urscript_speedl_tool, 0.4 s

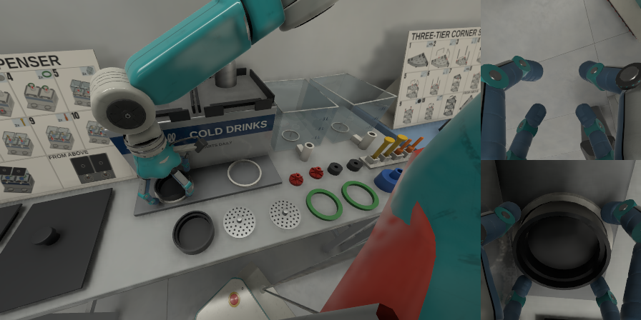R -164 319 222, -2 100 7, -49 5 -87, 88, tips 0 -51 123, 51 0 123, 0 50 123, -51 0 123. L -455 151 -202, -1 100 1, 77 0 64, 45, tips 0 30 123, 29 0 123, 0 -29 123, -29 0 123. Base. Head -40 47. Camera 1094, 0 73 68, 100 0 0

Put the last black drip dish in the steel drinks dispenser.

speedl(in_tool([-0.001, 0.000, -0.011, 0.00, 0.00, 0.00]), a=5) # right
rq_move(74) # right
set_thumb([0.000, 0.000, 0.000]) # right
set_index([0.000, 0.000, 0.000]) # right
set_middle([0.000, 0.000, 0.000]) # right
set_ring([0.000, 0.000, 0.000]) # right
speedl(in_tool([0.000, 0.000, 0.000, 0.00, 0.00, 0.00]), a=5) # left
rq_move(162) # left
set_thumb([0.000, 0.000, 0.000]) # left
set_index([0.000, 0.000, 0.000]) # left
set_middle([0.000, 0.000, 0.000]) # left
set_ring([0.000, 0.000, 0.000]) # left
set_base([0.000, 0.000, 0.000])
set_head([0.00, 0.00])
